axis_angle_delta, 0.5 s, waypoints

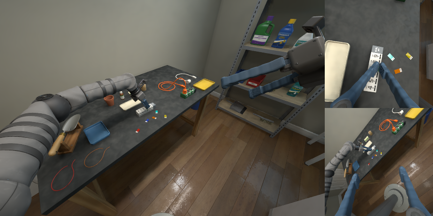R 420 -213 1255, 47 49 -73, 27 -87 -41, 124. L 725 152 913, 27 -30 -91, -71 -71 3, 0. Camera 104 5 1435, 76 5 -65, 6 -100 0

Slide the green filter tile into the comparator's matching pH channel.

right position: 0.0 0.0 0.0
left position: 0.0 0.0 -0.2; gripper: 0.3
